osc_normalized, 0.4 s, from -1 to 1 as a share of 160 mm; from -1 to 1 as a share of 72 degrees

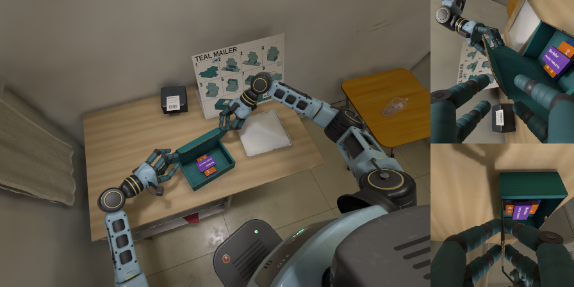R 541 -173 956, 6 64 -76, -99 11 1, 0, tips 18 -5 130, 19 6 130, -19 6 130, -19 -6 130. L 530 75 1020, 14 -93 -34, -32 28 -91, 28, tips 19 22 131, 19 -22 131, -19 -22 131, -19 21 131. Base. Camera 225 118 1701, 34 -26 -90, -62 -79 -1

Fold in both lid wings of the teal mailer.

[0.000, 0.000, 0.000, 0.000, 0.000, 0.000, 1.00, 0.000, 0.000, 0.000, 0.000, 0.000, 0.000, 0.000, 0.000, 0.000, 0.000, 0.000, 0.000, 0.077, 0.061, -0.046, 0.098, -0.369, -0.298, 0.50, 0.000, 0.000, 0.000, 0.000, 0.000, 0.000, 0.000, 0.000, 0.000, 0.000, 0.000, 0.000, 0.000, 0.000, 0.000]
